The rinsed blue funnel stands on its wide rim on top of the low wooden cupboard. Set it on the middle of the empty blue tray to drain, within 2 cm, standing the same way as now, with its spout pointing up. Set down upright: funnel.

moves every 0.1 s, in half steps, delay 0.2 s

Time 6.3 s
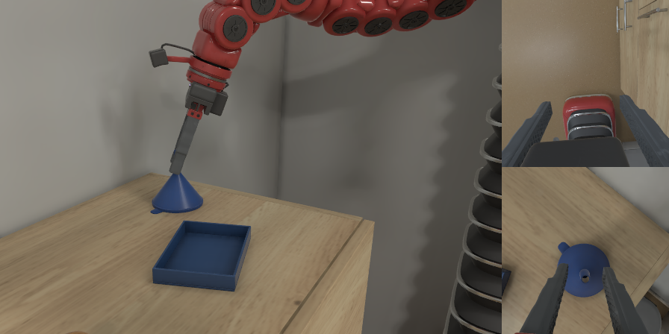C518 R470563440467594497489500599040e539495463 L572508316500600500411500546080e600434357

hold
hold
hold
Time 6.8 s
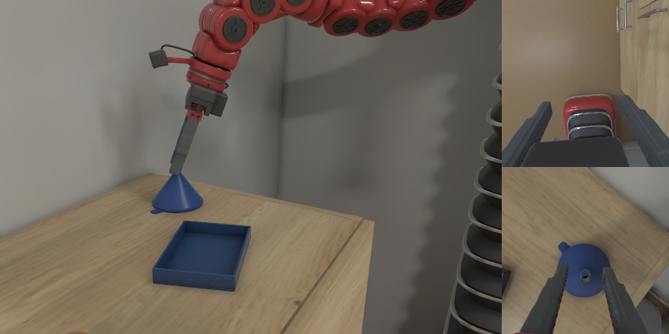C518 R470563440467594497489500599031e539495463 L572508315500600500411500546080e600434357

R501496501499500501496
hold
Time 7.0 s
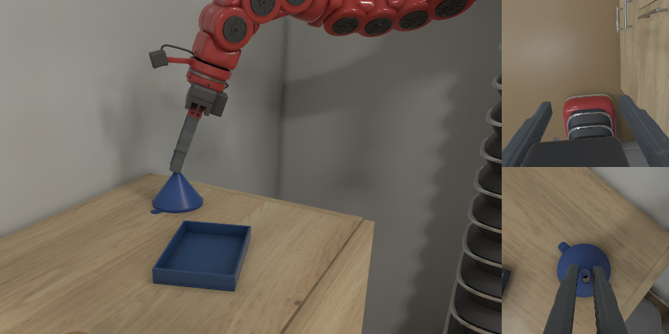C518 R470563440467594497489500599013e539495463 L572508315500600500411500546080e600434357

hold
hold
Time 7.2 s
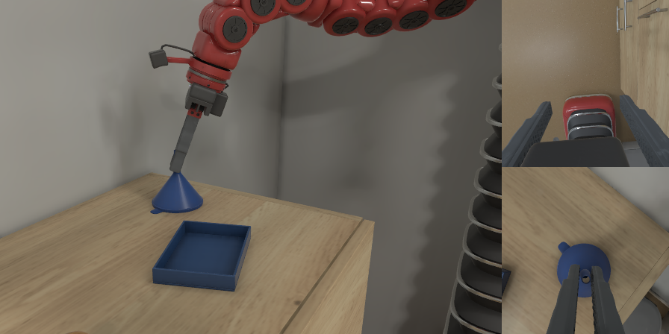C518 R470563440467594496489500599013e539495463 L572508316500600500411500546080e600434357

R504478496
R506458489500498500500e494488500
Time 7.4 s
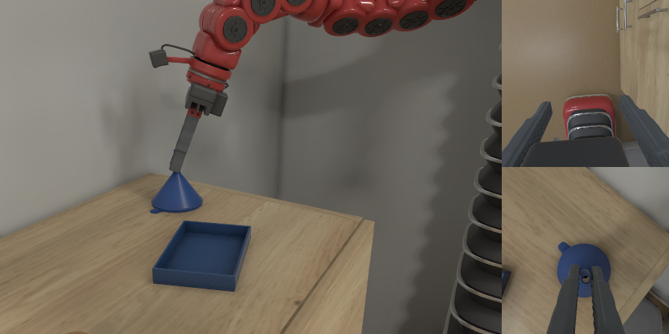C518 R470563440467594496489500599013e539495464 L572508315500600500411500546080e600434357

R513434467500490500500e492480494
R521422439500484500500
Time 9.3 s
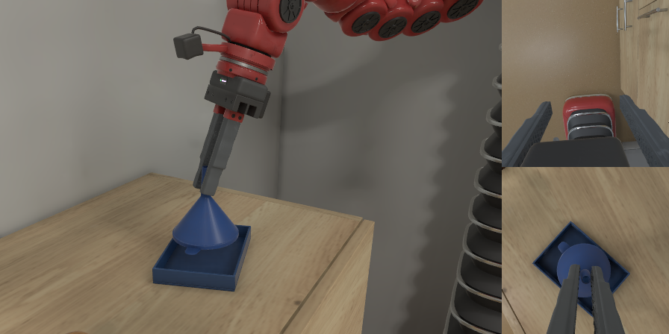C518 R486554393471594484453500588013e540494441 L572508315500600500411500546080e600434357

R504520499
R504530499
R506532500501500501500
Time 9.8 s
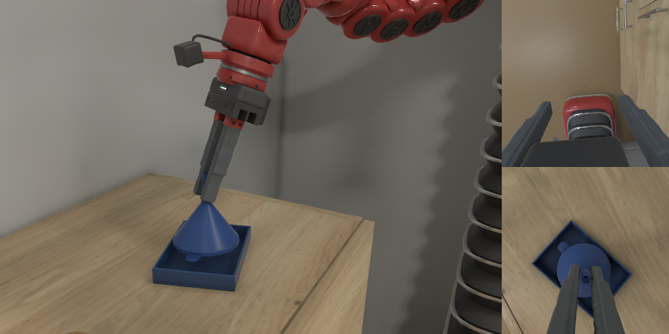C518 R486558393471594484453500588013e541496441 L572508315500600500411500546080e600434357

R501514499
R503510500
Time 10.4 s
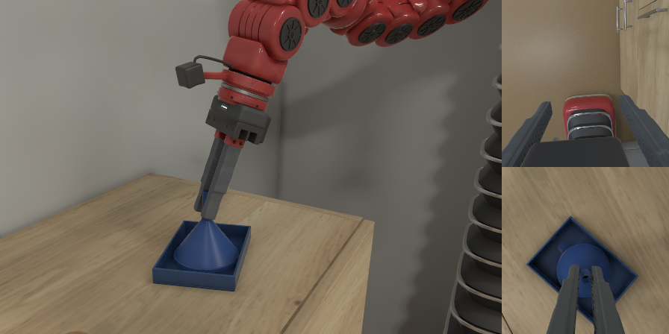C518 R486562393470594484453500588013e542498440 L572508316500600500411500546080e600434357

hold
hold
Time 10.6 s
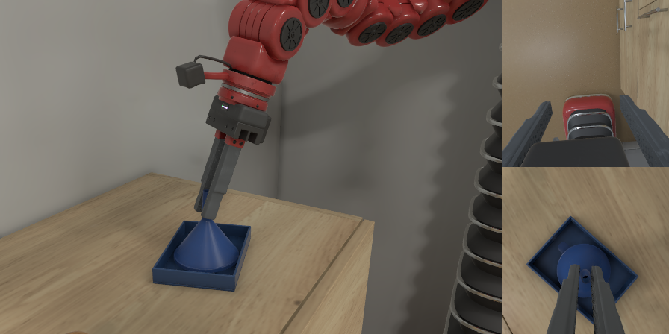C518 R487562393470594484453500588013e542498440 L572508316500600500411500546080e600434357

R501498501
hold
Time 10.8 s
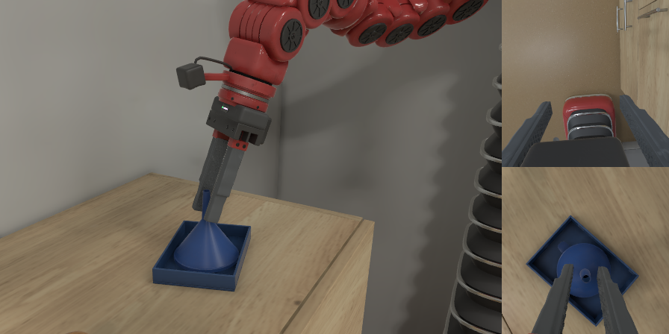C518 R487563393470594484453500588040e542498440 L572508315500600500411500546080e600434357

hold
R508484503
R517460507
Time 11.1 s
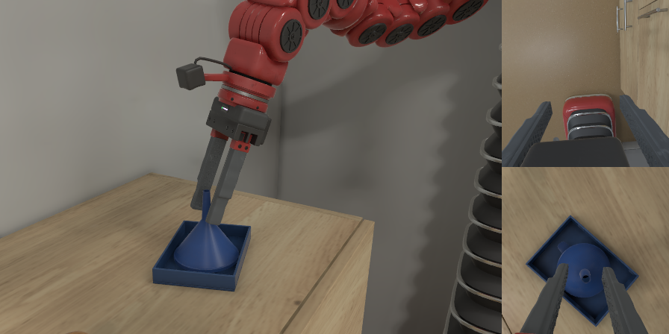C518 R487563393470594484453500588040e542498440 L572508315500600500411500546080e600434357

R529430515499500501500
R544402523497500505500
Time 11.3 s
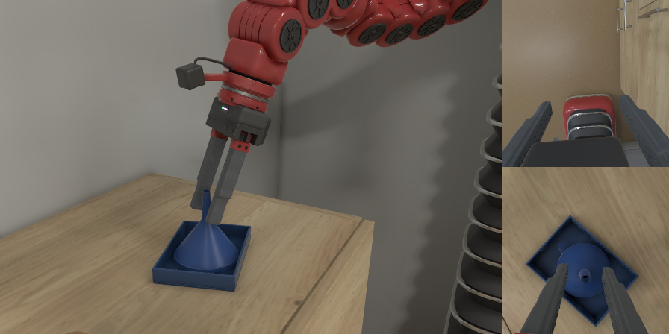C518 R487562393470594484453500588040e542497441 L572508315500600500411500546080e600434357

R558392532497500505500
R568398538497500505500e511452570
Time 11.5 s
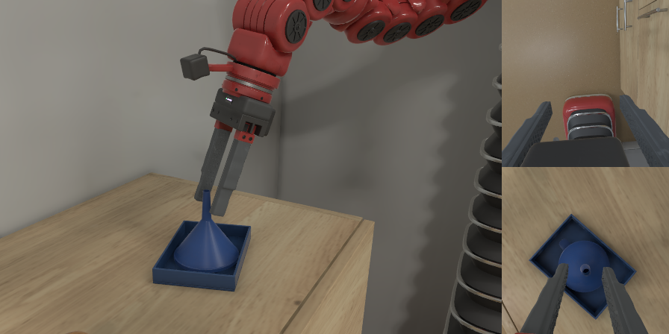C518 R489556394470594484453500588040e542495445 L572508315500600500411500546080e600434357

R567420537498500504500e513456563
R555444529e510468545
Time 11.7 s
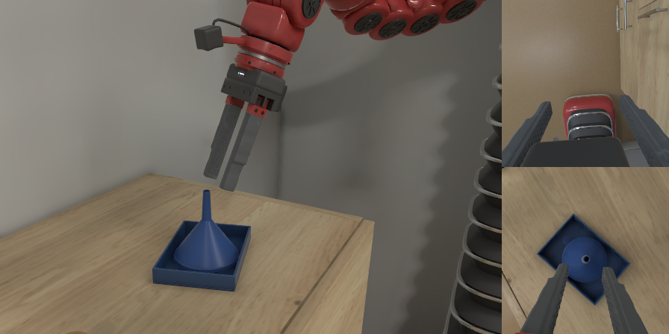C518 R492550396468593483453500588040e542493448 L572508316500600500411500546080e600434357

R538466519
R523482511
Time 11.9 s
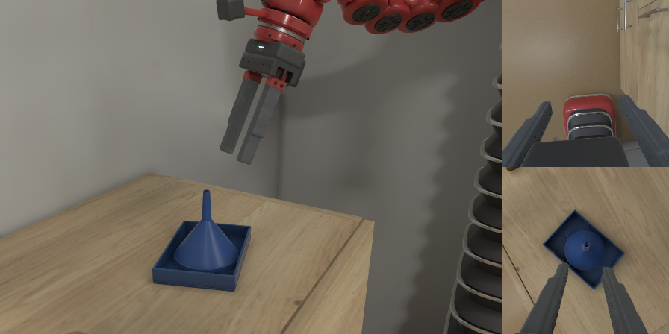C518 R498541399466592482453500588040e544488455 L572508316500600500411500546080e600435357

hold
hold
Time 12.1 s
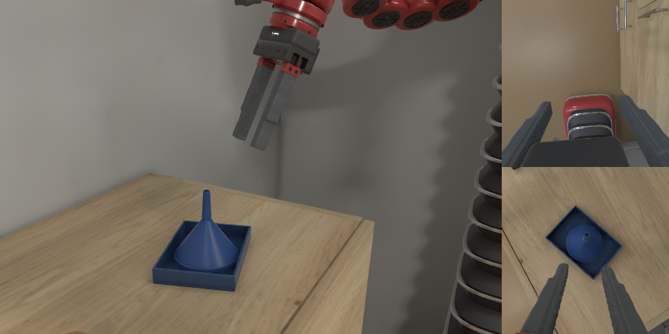C518 R501539400466592482453499588040e545488456 L572508316500600500411500546080e600435357

hold
hold
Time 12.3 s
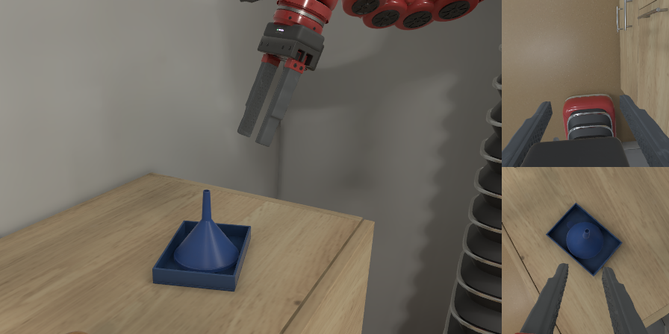C518 R502539401466592483453499588040e545487457 L572508315500600500411500546080e600435357

R503496500
hold
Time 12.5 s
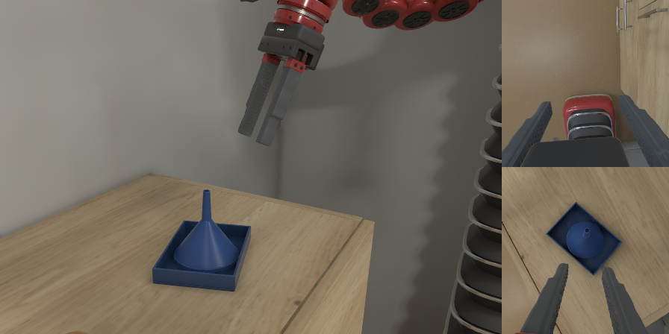C518 R502539401466592483453499588040e545487457 L572508316500600500411500546080e600435357

hold
hold
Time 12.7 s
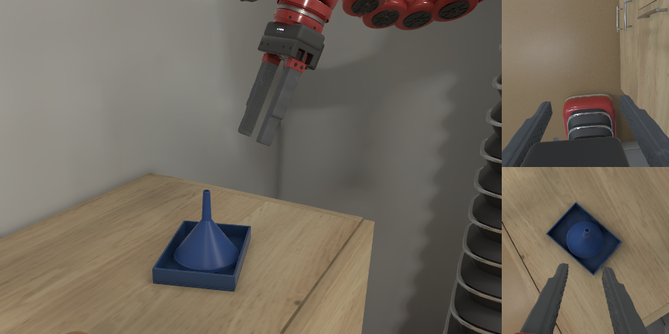C518 R502539401466593483453499588040e545487457 L572508316500600500411500546080e600435357

hold
hold
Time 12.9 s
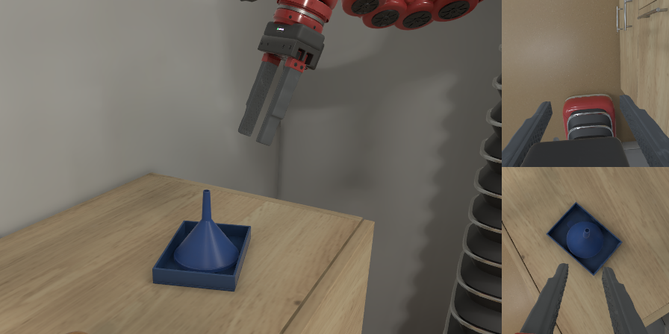C518 R502539401466593483453499588040e545487457 L572508316500600500411500546080e600435357

hold
hold
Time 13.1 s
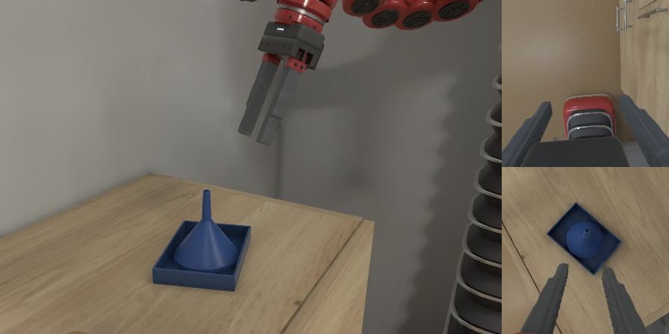C518 R502539401466593483453499588040e545487457 L572508316500600500411500546080e600435357

done
